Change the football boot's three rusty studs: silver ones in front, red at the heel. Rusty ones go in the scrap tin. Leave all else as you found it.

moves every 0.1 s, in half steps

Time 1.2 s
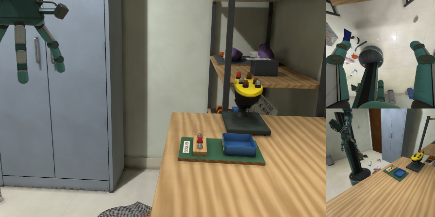C514 R426527429500600499433500425148t500416653i573542653m427542653e369489460

hold
R503502505t500506500i495497500m505497500
R510506512498502498500t500512500i490494500m510494500
R522512528497504495500t500511500i490494500m510494500
R533516546495506491500t500509500i491495500m509495500
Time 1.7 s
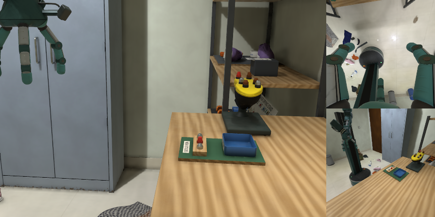C514 R428528432502600499432500426131t500426653i564537653m436537653e369491462

R543520563494508487500t500506500i491495500m509495500
R546524578492510485500t500505500i491495500m509495500
R547522586495510483500t500505500i491495500m509495500
R542518590497510481500t500507500i491495500m509495500
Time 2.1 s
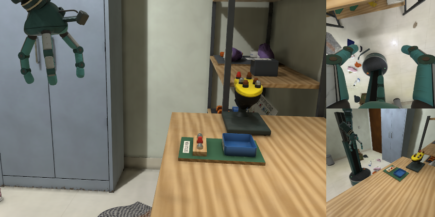C514 R438532446512599494428504431110t500433653i554531653m446531653e368500473

R538514593497510479500t500508500i490495500m510495500
R532510594497508479500t500508500i490494500m510494500
R524504591499506480500t500508500i490494500m510494500
R517500582501506480500t500508500i490494500m510494500
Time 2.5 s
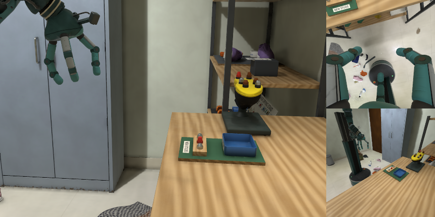C514 R445534465525596491425513435087t500443653i543525653m457525653e364508485

R510498564503504484500t500508500i490494500m510494500
R505498543502502488500t500508500i489494500m511494500
R502500523503502494500t500511500i489494500m511494500
R501500506t500512500i489493500m511493500
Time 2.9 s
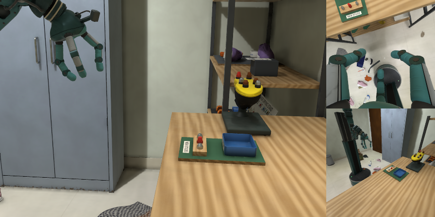C514 R447534475533594491425521437061t500453653i531518653m469518653e360512491

Rt500512500i489493500m511493500
Rt500513499i490494499m510494499
Rt500513499i494497499m506497499
Rt500513500i496498500m504498500 B500500499
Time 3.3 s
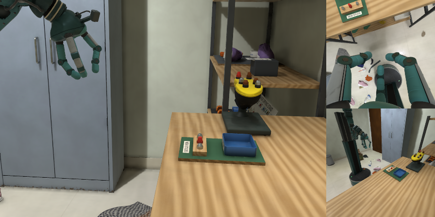C514 R447534475533594492425521437033t500469652i519511652m481511652e360512491

Rt500506499i496498498m504497498 B500500495
Rt500515494i478487488m522487488 B500500488
Rt500503500i499500500m501500500 B500500480
Rt500509497i491495495m509495495 B500500473
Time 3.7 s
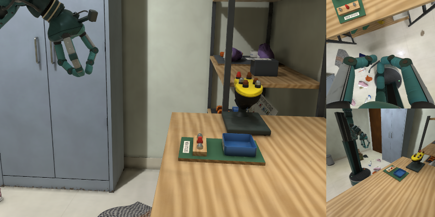C514 R446534471533594491423521439005t500483649i507504647m493504647e359512489

R500500498t500518491i482490486m518490486 B500500466
Rt500498502i508504503m492504503 B500500459
B500500453
R498500498m488507506 B500500447
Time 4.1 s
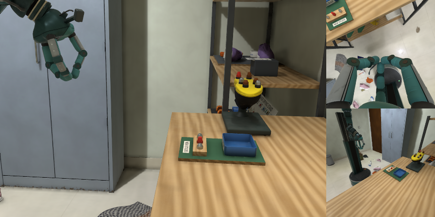C514 R441534455531594487417521448011t500485651i511507650m489507650e357512482

Rm494503503 B500500442
Ri502501501 B500500437
B500500432
B500500428
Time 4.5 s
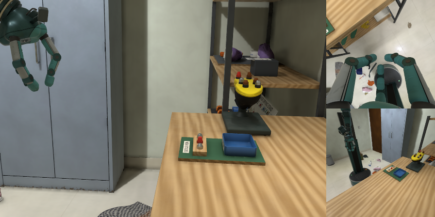C514 R430534430529594482409521464023t500480652i517510652m483510652e352512472

B500500423
B500500420
B500500416
R499500498 B500500414
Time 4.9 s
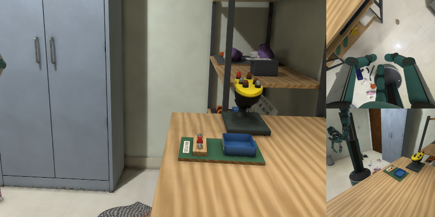C514 R409534403524594476403521485023t500480652i517510652m483510653e342512461

B500500413
B500500410
B500500410
B500500409
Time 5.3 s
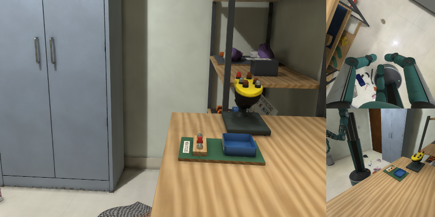C514 R379534378517594471403521510023t500480652i517510652m483510653e330512451

B500500410
B500500411
B500500412
B500500414
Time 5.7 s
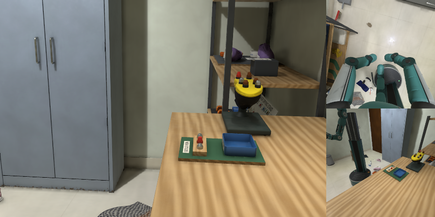C514 R344534362509594468408521534023t500480652i517510652m483510653e315512445

B500500416
B500500420
B500500424
B500500428
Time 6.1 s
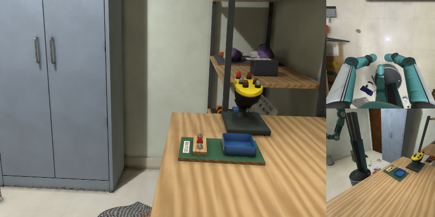C514 R310534355502594466419521554023t500480652i517510652m483510653e300512443

B500500432
B500500438
R502498501 B500500444
B500500449
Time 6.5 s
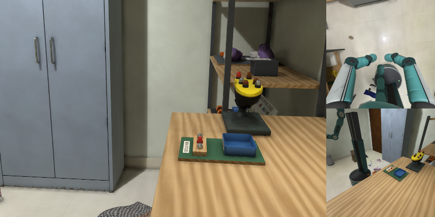C514 R282534355496594467430521568023t500480652i517510652m483510653e289512444

R502500501 B500500454
B500500461
R502500500 B500500468
B500500475
